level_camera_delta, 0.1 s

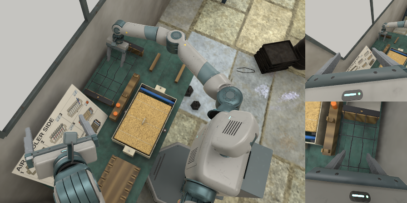R -146 1331 784, -15 94 -32, -91 0 42, 84. L -219 642 167, -43 61 66, 90 25 36, 128. Base. Camera 1460, 7 93 36, 100 -7 0

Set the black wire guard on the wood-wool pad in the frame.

R499502500500500500500 L500500500500500500500 B500500500
